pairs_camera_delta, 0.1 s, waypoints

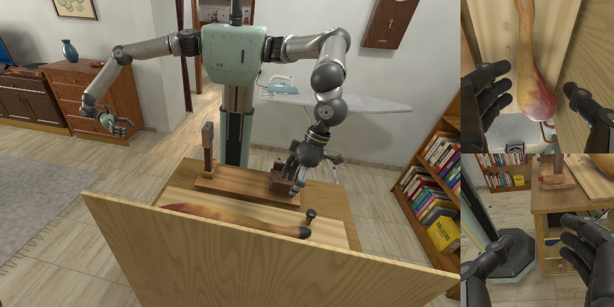R -561 -139 1153, 91 40 4, -22 57 -79, 55, tips 0 -37 145, 23 36 146, 0 36 147, -23 35 147. L 187 91 634, -27 84 48, -19 44 -88, 62, tips 0 41 145, 23 -39 147, 0 -39 147, -23 -39 147. Base. Camera 746, 4 -81 -59

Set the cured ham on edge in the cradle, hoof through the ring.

R: position x=-1 y=+1 z=+0 rotation rx=+0.1 ry=+0.0 rz=+0.1 grip=+1 thumb thumb_x=+0 thumb_y=-1 thumb_z=+0 index index_x=+0 index_y=+1 index_z=+0 middle middle_x=+0 middle_y=+1 middle_z=+0 ring ring_x=+0 ring_y=+0 ring_z=+0 | L: position x=+11 y=+11 z=+11 rotation rx=-0.1 ry=+1.3 rz=+0.9 grip=-1 thumb thumb_x=+0 thumb_y=+1 thumb_z=+0 index index_x=+0 index_y=-1 index_z=+0 middle middle_x=+0 middle_y=+0 middle_z=+0 ring ring_x=+0 ring_y=+0 ring_z=+0 | base forward=+0 left=+0 turn_left=+0.0
